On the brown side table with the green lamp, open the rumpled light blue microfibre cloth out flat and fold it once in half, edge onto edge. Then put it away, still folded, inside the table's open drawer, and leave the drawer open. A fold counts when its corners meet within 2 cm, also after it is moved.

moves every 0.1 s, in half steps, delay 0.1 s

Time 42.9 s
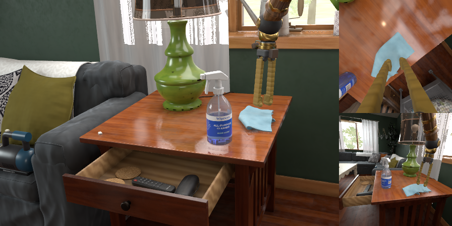C519 R591619612493600496589508545031

R496504445500536500500
R496506445500536500500
R499508442499536498500
R498510440497536499500
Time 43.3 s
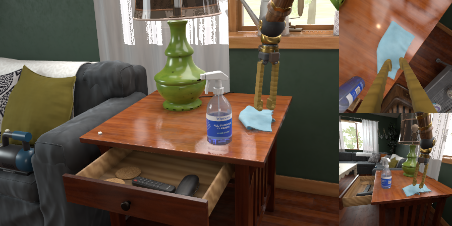C519 R590621600493600499598507519031

R498514440498536501500
R499518442498534501500
R501522450500530500500
R500528462500526500500
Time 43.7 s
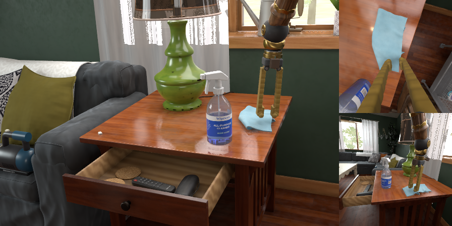C519 R590624587493600501600507493031

R500534478
R500536491498504501500
R501530497
R500520500
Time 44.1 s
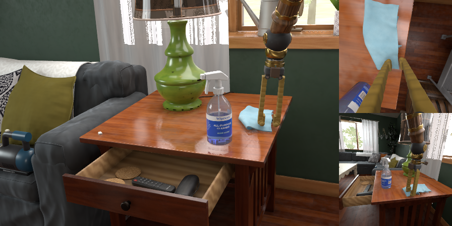C519 R590631583493600501598507484031

hold
R500504500
R500504500500500500469
hold
hold
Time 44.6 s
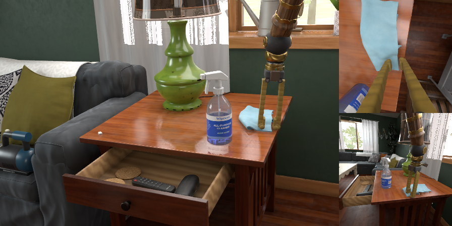C519 R590633583493600501598507484030

hold
hold
hold
hold
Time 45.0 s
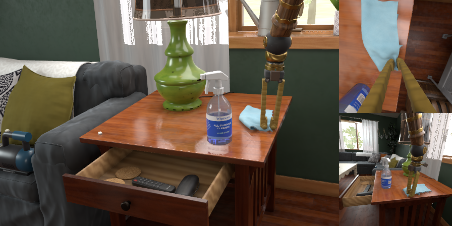C519 R590633583493600501598507484004

hold
hold
hold
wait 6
R496496505495500487500
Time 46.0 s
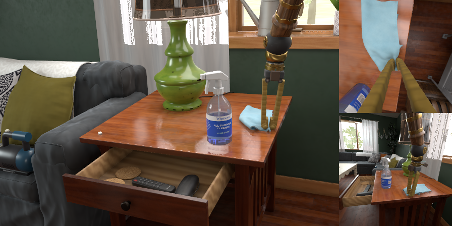C519 R590633583494600501598507483003

R491486509490500476500
R486480512486500469500
R481476515485502467500
R474476520482506466500
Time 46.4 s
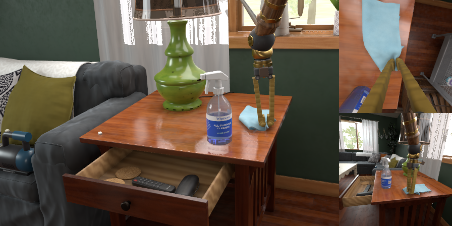C519 R587629586512599492598487483003

R469480523481510467500
R463484524481512467500
R460486523482510469500
R454490524487508471500
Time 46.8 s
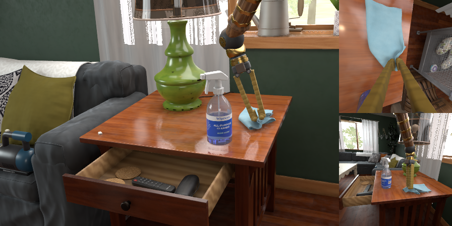C519 R580625591533591477590462479003

R447494528494508471500
R442496528499506471500
R440500527500504473500
R438502528501504481500
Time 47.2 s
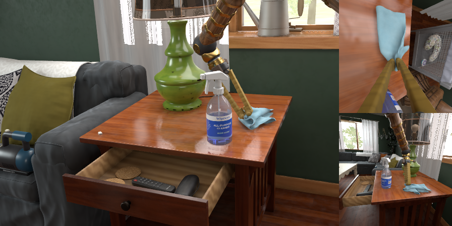C519 R568624597550582472579444477003

R433504528506506490500
R429504528509506495500
R429506528509504495500
R429506528510504497500
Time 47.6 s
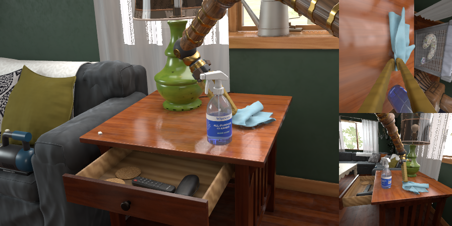C519 R553624603554580474575441471003

R428506526510504497500
R431506527510506497500
R431504527507506496500
R436504524507504496500
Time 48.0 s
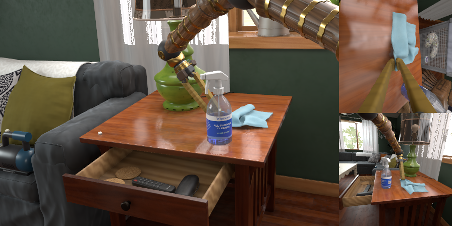C519 R538625609554581477572441464003

R445506520506502499500
R455506517
R464506512502500499500
R480504508
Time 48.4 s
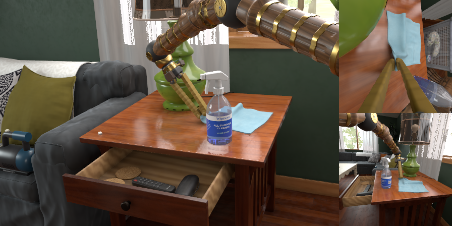C519 R527627613555581478571441462003

hold
hold
hold
hold
